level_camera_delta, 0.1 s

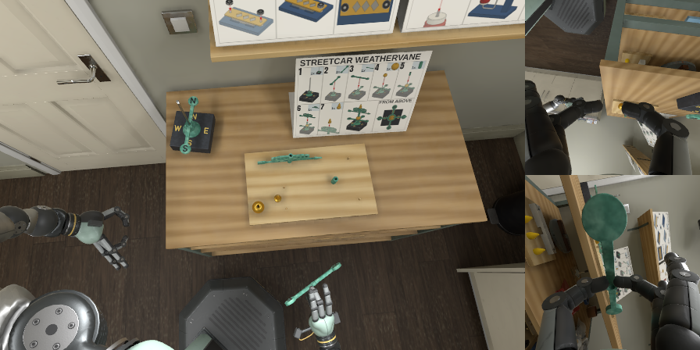R 143 1062 -43, -29 -17 94, 16 -98 -13, 5, tips 0 -14 129, 23 80 144, 0 9 130, -23 78 145. L -414 978 118, 65 76 -2, -6 8 99, 24, tips 0 22 129, 23 -103 129, 0 -20 131, -23 -103 129. Base. Camera 1960, -1 96 29, 100 1 0

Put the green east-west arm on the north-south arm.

R478457522521493513495t500514491i500500500m500481487 L500500500t500500500i500500500m500500500r500500500 B500500500
